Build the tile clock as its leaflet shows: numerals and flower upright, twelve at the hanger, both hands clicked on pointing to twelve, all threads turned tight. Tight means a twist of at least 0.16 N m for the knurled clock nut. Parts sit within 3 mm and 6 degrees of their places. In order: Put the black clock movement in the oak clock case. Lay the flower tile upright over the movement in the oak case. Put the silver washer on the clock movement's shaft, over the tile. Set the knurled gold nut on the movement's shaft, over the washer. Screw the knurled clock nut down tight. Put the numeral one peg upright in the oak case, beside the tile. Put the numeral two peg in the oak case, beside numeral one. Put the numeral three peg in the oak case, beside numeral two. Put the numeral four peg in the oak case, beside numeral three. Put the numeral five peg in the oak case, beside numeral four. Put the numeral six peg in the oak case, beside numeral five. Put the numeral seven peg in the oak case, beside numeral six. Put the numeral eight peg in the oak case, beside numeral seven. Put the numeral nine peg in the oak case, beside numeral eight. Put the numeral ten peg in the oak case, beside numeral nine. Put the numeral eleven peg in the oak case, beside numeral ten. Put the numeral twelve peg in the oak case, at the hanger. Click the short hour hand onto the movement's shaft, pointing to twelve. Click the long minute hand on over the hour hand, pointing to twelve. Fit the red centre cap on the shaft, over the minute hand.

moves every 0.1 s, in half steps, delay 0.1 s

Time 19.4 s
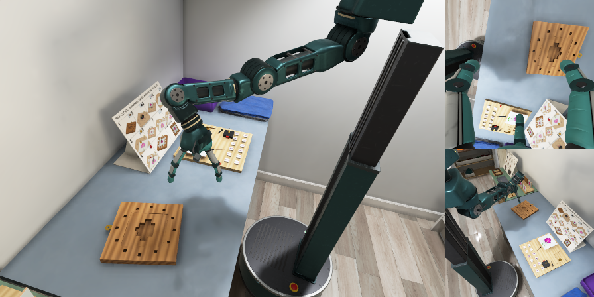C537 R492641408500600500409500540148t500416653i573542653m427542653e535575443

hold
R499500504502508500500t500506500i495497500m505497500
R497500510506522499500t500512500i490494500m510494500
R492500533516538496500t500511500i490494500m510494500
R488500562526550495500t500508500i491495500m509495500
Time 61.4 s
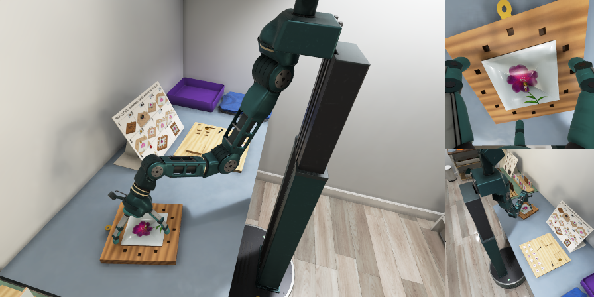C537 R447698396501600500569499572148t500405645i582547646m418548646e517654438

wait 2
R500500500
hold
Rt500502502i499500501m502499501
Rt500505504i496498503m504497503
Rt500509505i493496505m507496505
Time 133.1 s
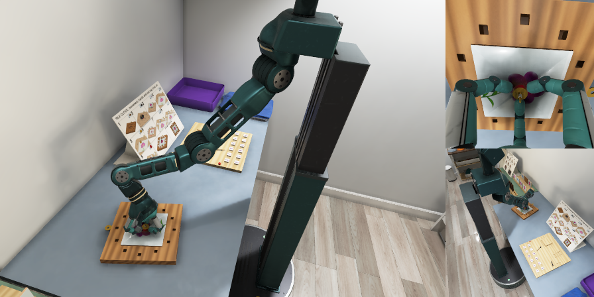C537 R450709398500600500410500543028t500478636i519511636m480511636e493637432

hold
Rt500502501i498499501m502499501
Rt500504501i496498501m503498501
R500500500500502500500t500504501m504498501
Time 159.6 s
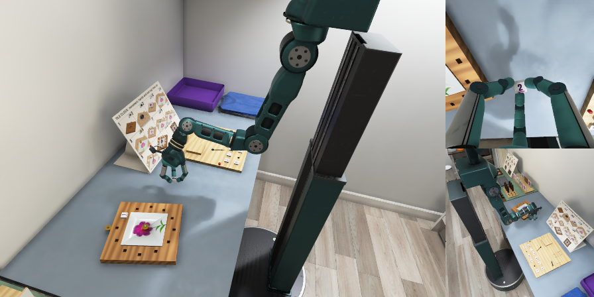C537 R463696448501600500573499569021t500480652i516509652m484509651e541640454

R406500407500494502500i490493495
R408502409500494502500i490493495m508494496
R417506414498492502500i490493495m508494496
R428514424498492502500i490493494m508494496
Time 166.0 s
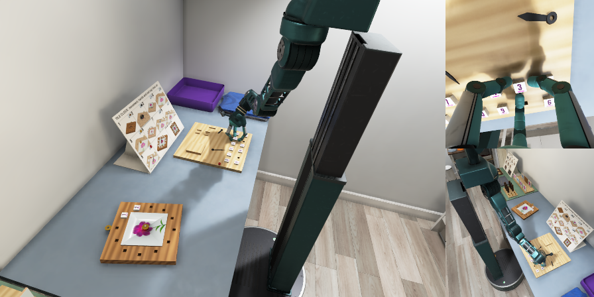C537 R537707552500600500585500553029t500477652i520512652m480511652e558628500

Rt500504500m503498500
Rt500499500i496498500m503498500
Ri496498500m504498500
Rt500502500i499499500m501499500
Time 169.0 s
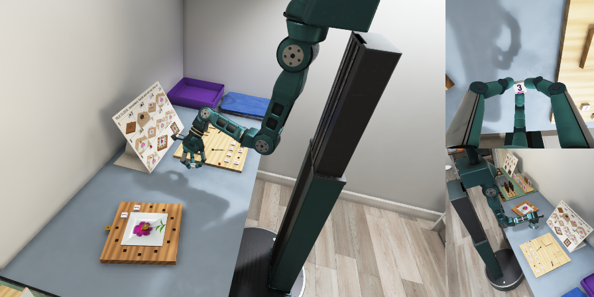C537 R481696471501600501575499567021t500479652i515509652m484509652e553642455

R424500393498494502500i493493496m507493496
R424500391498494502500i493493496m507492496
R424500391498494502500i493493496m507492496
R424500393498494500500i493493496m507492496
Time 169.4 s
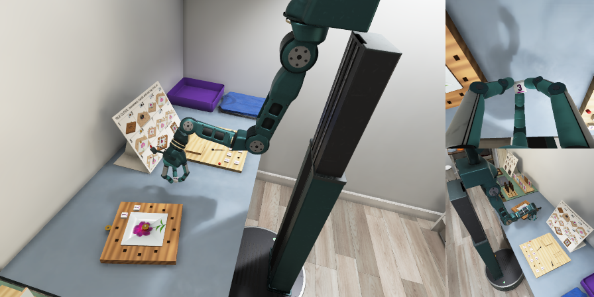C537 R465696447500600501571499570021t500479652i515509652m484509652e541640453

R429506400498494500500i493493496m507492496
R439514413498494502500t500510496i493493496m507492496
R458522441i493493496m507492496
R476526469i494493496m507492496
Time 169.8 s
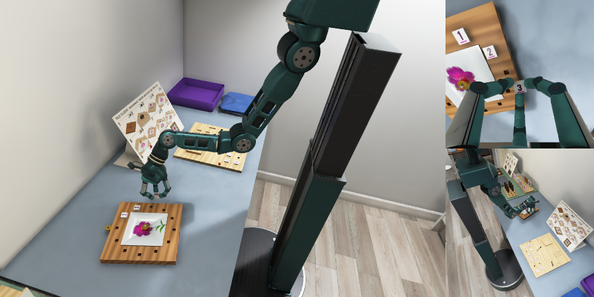C537 R451698427501600501568499573021t500479652i515509652m484509652e527635447

R489518489t500509496i494493496m507492495
R496504499i494493496m507492495
Ri494493496m507492496
Ri494493496m507492496
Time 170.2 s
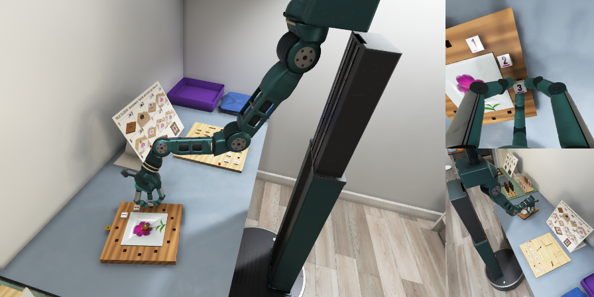C537 R449701424500600500568500573021t500479652i515509651m484509651e526634446

R500502500500498500500i494493496m507492496
R500504500i494493496m507492496
R498506500500496500500i494493496m507492496
R498510500i494493496m507492496
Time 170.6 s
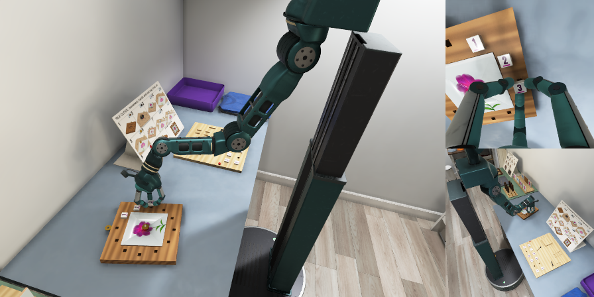C537 R449702424500600500567500574021t500479652i515509651m484509652e525634446

R500512500i494493497m507492496
R500510500i494493497m507492496
R500504500i494493497m507492496
Ri494493496m507492496
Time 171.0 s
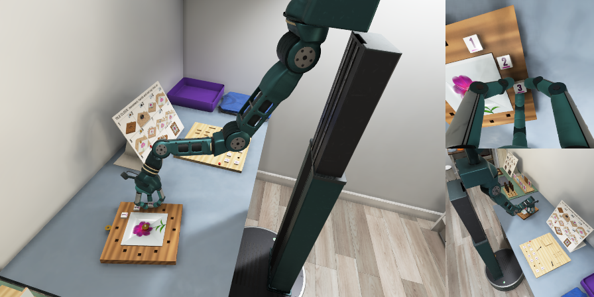C537 R449704424500600500567500575021t500479652i516509652m484509652e525634446

Ri494493496m507492496
Ri494493496m506492496
R500506500i494493496m506492496
R500512500i494493496m506492496
R500508500i494493496m506492496
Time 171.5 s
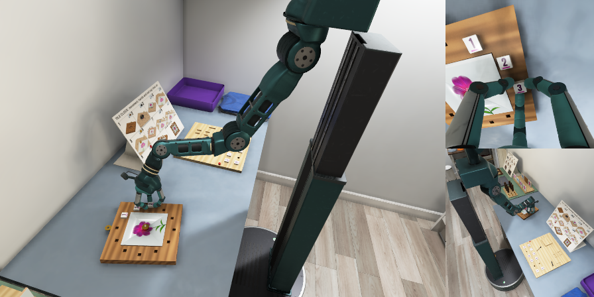C537 R449705424500600500567500575021t500479652i515509651m484509652e525633446

Ri494493496m506492496
Ri494493496m506492496
Ri495493497m506492496
Rt500507497i496495497m505494497
Rt500502499i499498499m502498499
Rt500499500i501500500m499500500
R500498500t500499500m499501500
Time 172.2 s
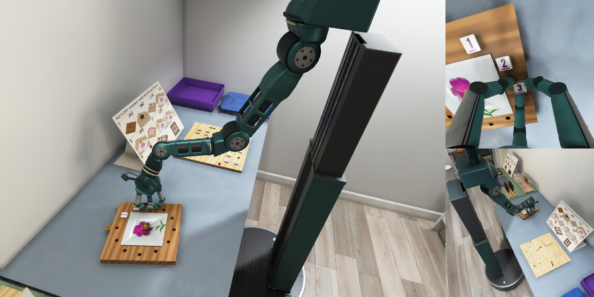C537 R449705424500600500567500575023t500479652i516509651m483510652e525633446

Rt500498500i501501500m498501500
R500498500t500498500i502501500m498501500
R500494500t500497500i503502500m497502500
R500478500t500498500i504502500m497502500
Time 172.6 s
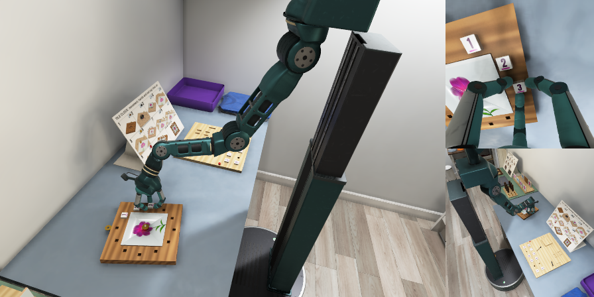C537 R449705424500600500567500575028t500476652i518510652m481511652e525633446

R500464500i504502500m497502500
R500474500t500499500i503502501
hold
hold
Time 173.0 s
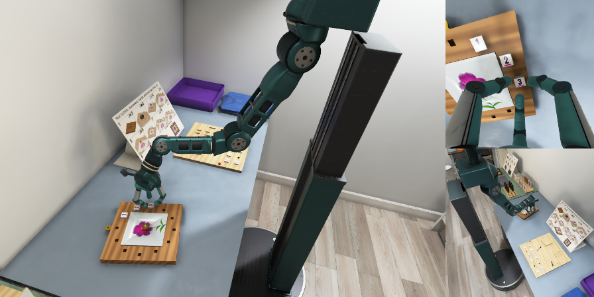C537 R449700424500600500567500575034t500474652i522513652m478513652e526634446

R500498500
R500498500m499500501
R502500504
R517500524500502500500
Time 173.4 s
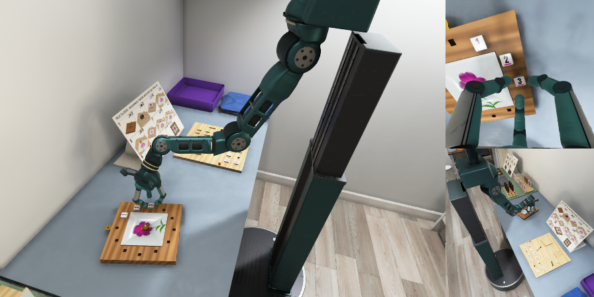C537 R449699424500600500567500575036t500474652i523513653m477513652e526634446

R536500550500506500500
R556500578500508500500
R571500598500510500500
R580502607500512500500
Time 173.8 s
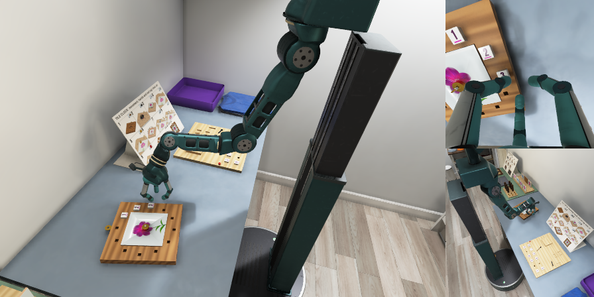C537 R458699437500600500570500571036t500474652i523513653m477513653e539639452

R580502609502512500500
R580500609502510498500
R580500611502510498500
R580502611502512498500
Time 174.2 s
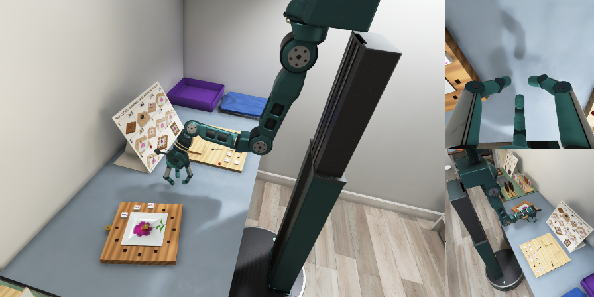C537 R476699461499600500576501565036t500474652i523513653m477513653e555642454

R580502611502512498500
R580500611502512500500
R580500611502512500500
R580502611502512498500
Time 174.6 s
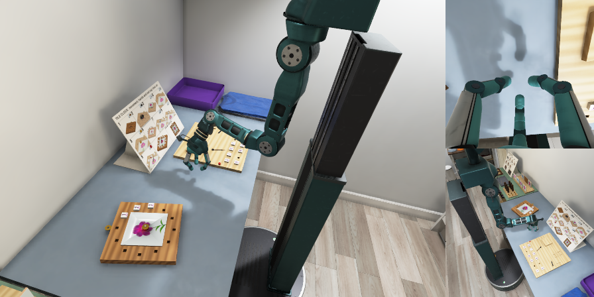C537 R494699485499600500582501558036t500474652i523513653m477513653e561643454

R579502613501510496500
R579502613502510498500
R581500613502512498500
R581500615502512498500
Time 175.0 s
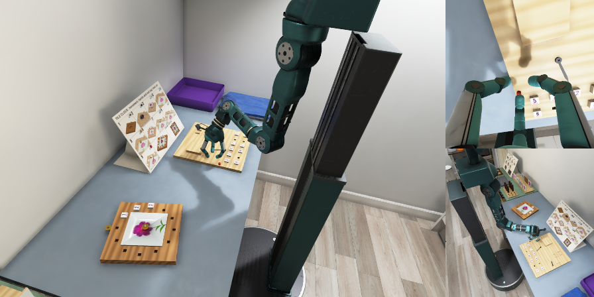C537 R511700509499600500586501551036t500474652i523513653m477513653e558642461

R581502613502512498500
R576504607502510498500
R569508598502510498500
R551516570500508498500
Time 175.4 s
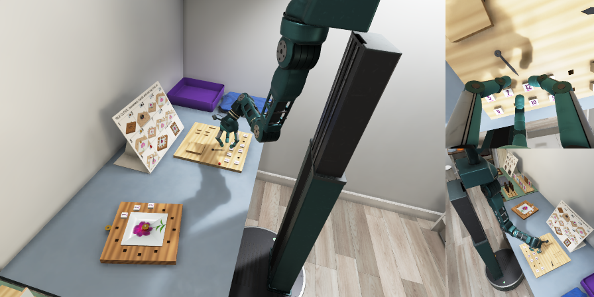C537 R529700532499600500590501543036t500474652i523513653m477513653e558639477

R529522543
R512528519
R503532506
R500520500
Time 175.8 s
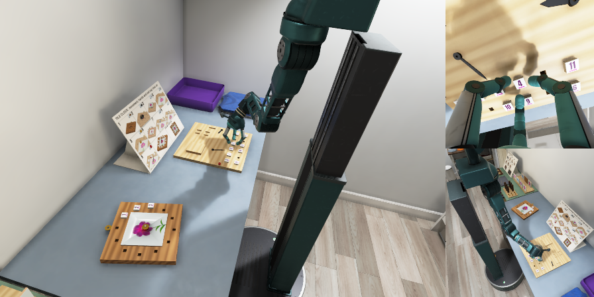C537 R535706540499600499591501541036t500474652i523513653m477513653e559637483

hold
hold
Rt500505500i496498500m504497500
hold
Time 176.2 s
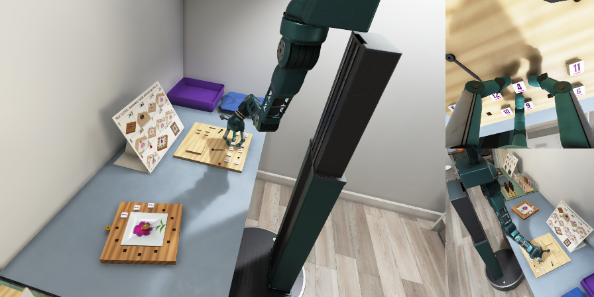C537 R535707540500600500591500541034t500475652i522513653m478513653e559637483

Rt500505500i496497500m505497500
Rt500502500i496497500m505497500
Rt500499500i496497500m504497500
Rt500499500i495497500m505497500
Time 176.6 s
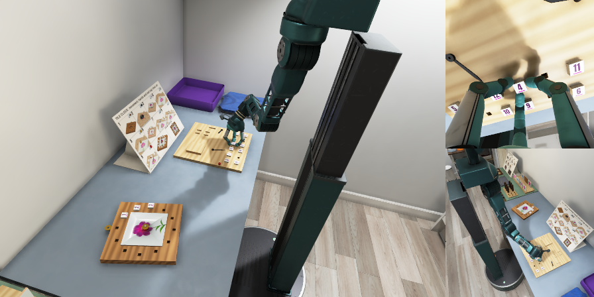C537 R535707540500600500591500541025t500478653i517510653m483510653e559637483

Ri495497500m500500499
Rt500504498i497498498m504498498
Rt500508497i494496496m507496496
Rt500511496i491495494m512493494
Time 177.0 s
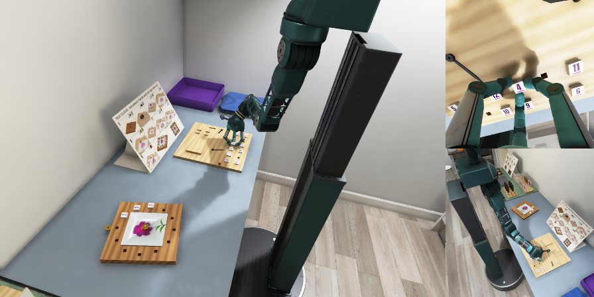C537 R535707540500600500591500541022t500478652i514508652m484510652e559637483

Rt500509497i492495496m510494495
Rt500506498i495497498m508495497
Ri496497498m507495497
Rm507495497
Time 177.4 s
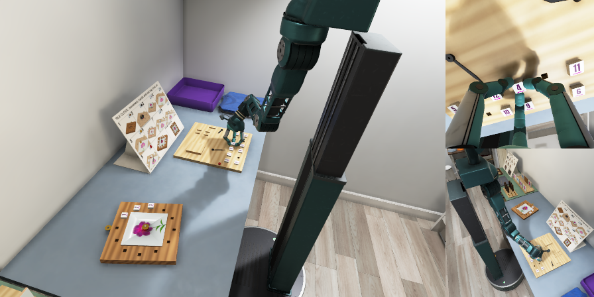C537 R535707540500600500591500541021t500479652i514508652m484509652e559637483

Rt500507497i494496497m508494496
Ri495497498m507495497
Rm507494497
Rt500506498m507494497
Rt500507497i494496497m508494496
R500488498t500508497i493495496m509493495
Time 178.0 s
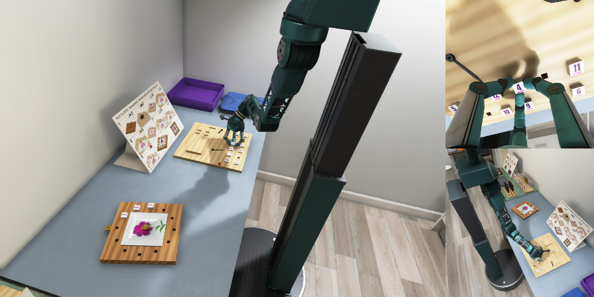C537 R535707540500600500591500541021t500479652i514508652m484509652e559637483

R498466496t500507497i494496497m508494496
R485452478i495497497m507494496
R467448446502498498500i496497498m507494497
R449460416500494498500i495497497m507493496
